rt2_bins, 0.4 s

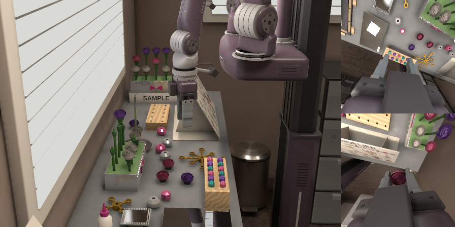R 246 -514 345, 0 0 -100, 42 -91 0, 40. L 269 358 269, -1 -1 -100, 25 -97 0, 51. Base. Camera 249 1563 741, 5 -93 -35, -100 -5 0

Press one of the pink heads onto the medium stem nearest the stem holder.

0 157 199 118 128 128 162 173 128 128 128 128 128 128 116 128 128 128
